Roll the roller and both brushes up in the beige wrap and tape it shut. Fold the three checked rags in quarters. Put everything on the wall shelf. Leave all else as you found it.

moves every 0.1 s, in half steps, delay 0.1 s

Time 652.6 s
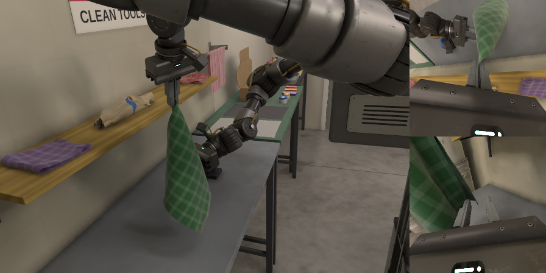C522 R468606442423517439438500578030e550564533 L476551433489594532421511440002e473482351

R493500496502478501500
R495498496502478501500
R497500497500484500500
R499500497500490500500
hold
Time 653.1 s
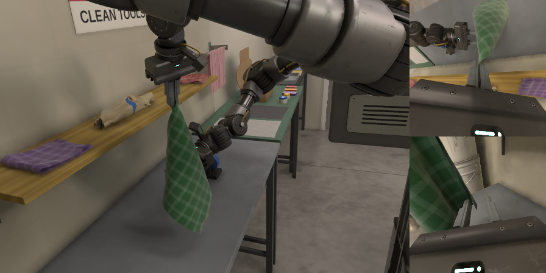C522 R467606441434517427426500567030e547560533 L476551433489594532421511440002e473482351

R500500500500498500500
hold
hold
R500500500500500500490
hold
R501498498
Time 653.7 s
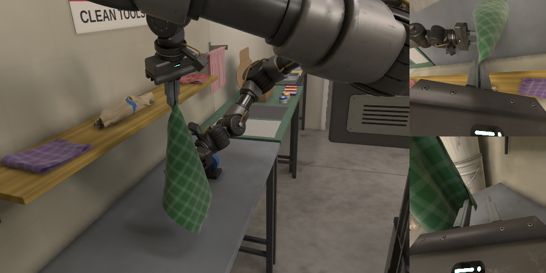C522 R467606441435517426424500566030e547560533 L476551433489594532421511440002e473482351

hold
hold
R500500500500500500492
hold
R502500501500500500496
